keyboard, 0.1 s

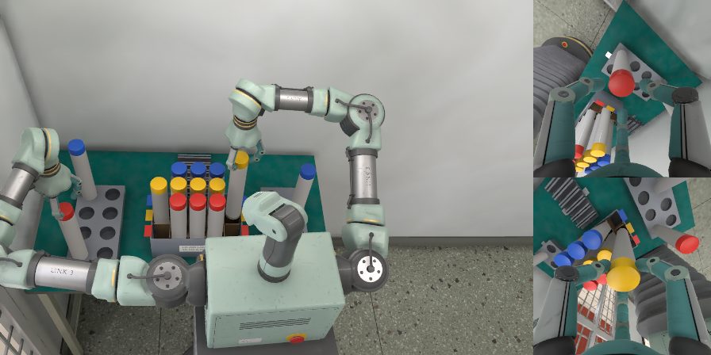R 60 1098 867, 0 100 0, 52 0 -86, 41, tips 0 -27 146, 25 15 146, -25 16 146. L -405 1185 744, 0 100 0, -95 0 32, 57, tips 0 36 146, 32 -18 147, -31 -18 147. Base. Camera 2264, 10 80 59, 99 -12 0

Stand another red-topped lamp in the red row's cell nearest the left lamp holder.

R> f9 x15 L> a1 f9 x1
